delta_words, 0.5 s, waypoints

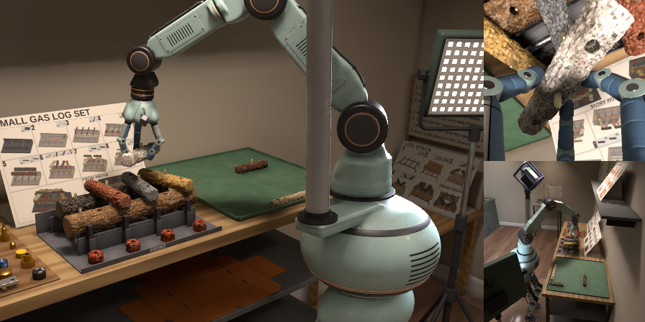R -264 446 1475, -9 100 2, -96 -9 27, 41, tips 0 -33 147, 21 15 145, -21 15 144. Base. Camera 636, 1 30 95, 100 -3 0

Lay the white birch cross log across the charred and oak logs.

R left 118 down 25 near 143 tipaway 3 ccw 34 tipleft 4 close 15t500510497i497495498m504495498
